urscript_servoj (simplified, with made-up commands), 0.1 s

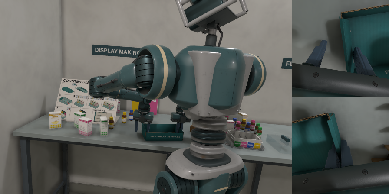R joints 85 40 -120 106 -104 59 -94, 398 -174 25, 0 1 -100, -25 -97 -1, 6. L joints 70 23 -98 93 61 -71 41, 458 45 37, 17 -6 -98, -59 -81 -5, 57. Torso joints 496. Base. Camera -551 519 482, 88 -42 -21, -42 -91 7
right: servoj([1.4820, 0.6929, -2.0915, 1.8529, -1.8218, 1.0331, -1.6383])
right: rq_move(241)
left: servoj([1.2272, 0.3964, -1.7061, 1.6286, 1.0723, -1.2323, 0.7072])
left: rq_move(122)
set_torso([0.496])
set_base([0.000, 0.000, 0.0000])

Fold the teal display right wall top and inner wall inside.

right: servoj([1.4793, 0.6912, -2.0933, 1.8500, -1.8196, 1.0338, -1.6388])
right: rq_move(240)
left: servoj([1.2613, 0.4380, -1.7667, 1.7439, 0.9228, -1.1742, 0.5571])
left: rq_move(112)
set_base([0.000, 0.000, -0.0003])
